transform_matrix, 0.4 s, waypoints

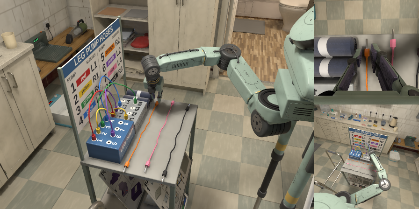R 717 -241 54, -2 -38 -93, -100 10 -2, 22. Camera 479 859 858, 17 -78 -60, -98 -20 -1
matrix: -0.095 -0.995 -0.022 0.717 -0.921 0.096 -0.377 -0.241 0.377 -0.016 -0.926 0.054; gripper: 0.022

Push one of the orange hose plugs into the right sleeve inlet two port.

matrix: -0.096 -0.995 -0.021 0.716 -0.921 0.097 -0.377 -0.240 0.377 -0.017 -0.926 0.026
